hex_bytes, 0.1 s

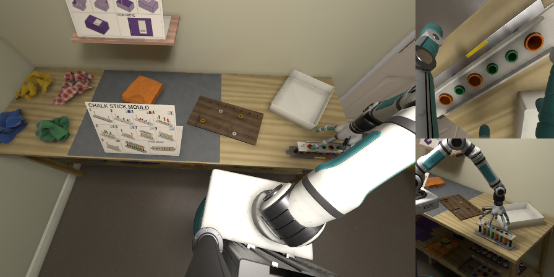R 619 764 343, 0 100 -2, 6 2 100, 158, tips 0 -90 147, 113 -36 129, 52 72 147, -53 72 147, -113 -37 129. Base. Head 12 64. Camera 895, 0 90 44, 100 0 0

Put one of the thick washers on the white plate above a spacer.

800800800800800800000800813800800800800800800800800800800800800800800800800800800
